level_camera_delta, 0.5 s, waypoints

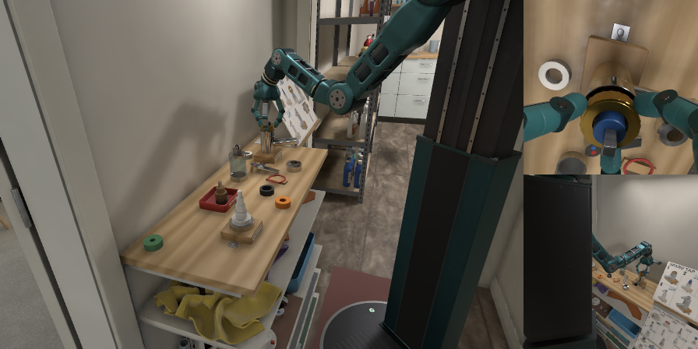R 11 348 1159, -1 100 0, 78 1 -62, 45, tips 0 -31 152, 26 15 153, -27 16 153. Base. Camera 1381, -1 43 90, 100 3 0

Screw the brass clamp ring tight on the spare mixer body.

R498501500500420499505t500498499i501501499m498501500 B500500499
